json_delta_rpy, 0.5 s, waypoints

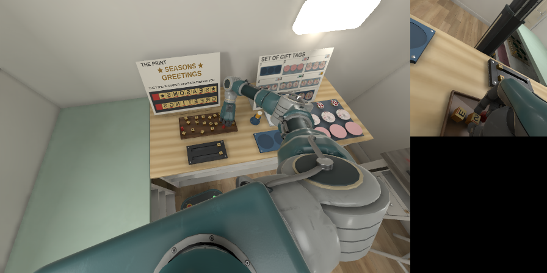R 461 -299 831, 0 -1 -100, -88 48 0, 7, tips 15 31 124, 15 61 125, 6 44 74, -10 41 66, -22 39 60. Base. Head -20 64. Camera 112 -26 1520, 41 -15 -90, -34 -94 0

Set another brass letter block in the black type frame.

{"arm": {"position": {"x": -1.8, "y": 1.9, "z": 17.8}, "rotation": {"roll": 0.0, "pitch": -0.1, "yaw": -2.7}, "grip": 0.00, "thumb": {"thumb_x": 0.4, "thumb_y": 8.8, "thumb_z": -2.2}, "index": {"index_x": 1.6, "index_y": -11.0, "index_z": -3.1}, "middle": {"middle_x": 0.0, "middle_y": 0.1, "middle_z": -2.4}, "ring": {"ring_x": 0.0, "ring_y": 0.0, "ring_z": -2.5}, "little": {"little_x": 1.0, "little_y": 0.5, "little_z": -2.6}}}
